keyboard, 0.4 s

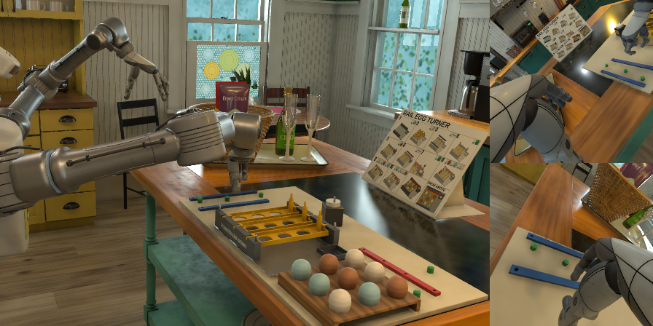R -10 486 1450, 1 100 -3, -11 3 99, 15, tips 16 29 122, 17 73 124, 7 47 80, -11 44 72. L -317 266 1734, 0 100 0, -99 0 -12, 104, tips 9 10 133, 25 -112 135, 6 -113 135, -11 -113 131. Base. Camera 561, 1 27 96, 100 -4 0

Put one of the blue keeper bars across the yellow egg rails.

R> a15 f9 w25 q17
